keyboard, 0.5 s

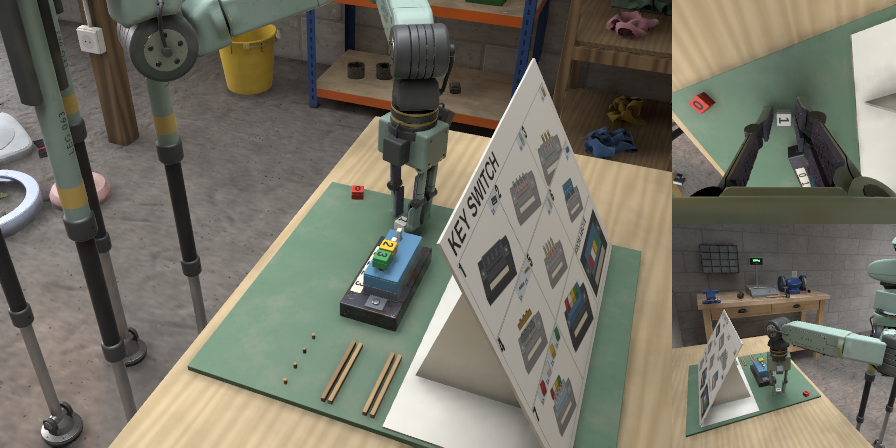R 102 604 862, 0 100 0, 74 0 -67, 27. Base. Camera 642, 0 59 81, 100 1 0

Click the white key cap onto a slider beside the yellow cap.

> f3 x27
